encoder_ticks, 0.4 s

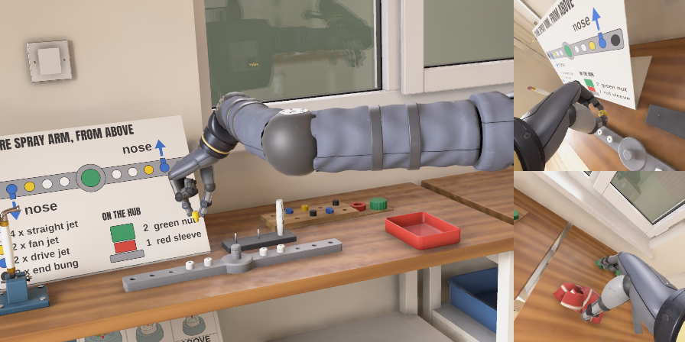R joints 88 40 -62 108 -118 98 -122, 559 -155 1052, 0 0 -100, 100 0 0, 96, tips 15 -12 123, 21 106 124, 4 106 125, -13 107 122, -28 104 102. L joints 84 79 -84 76 57 -70 62, 526 665 910, 0 0 -100, -51 -86 0, 3, tips 15 -34 124, 16 -59 126, 6 -45 63, -10 -42 56, -22 -41 51. Torso joints 613. Base. Camera -806 761 1314, 96 -16 -24, -18 -98 -6
3045,2502,1339,3273,707,3168,664,96,15,-12,123,21,106,124,4,106,125,-13,107,122,-28,104,102,3003,2949,1093,2913,2695,1250,2754,3,15,-34,124,16,-59,126,6,-45,63,-10,-42,56,-22,-41,51,613,0,0,2048

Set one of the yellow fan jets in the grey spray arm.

3045,2502,1339,3272,706,3167,663,96,15,-12,123,21,106,124,4,106,125,-13,107,122,-28,104,102,2959,3029,1088,2924,2693,1276,2801,0,16,-45,121,17,-47,122,6,-45,63,-10,-41,56,-21,-41,51,613,0,0,2048
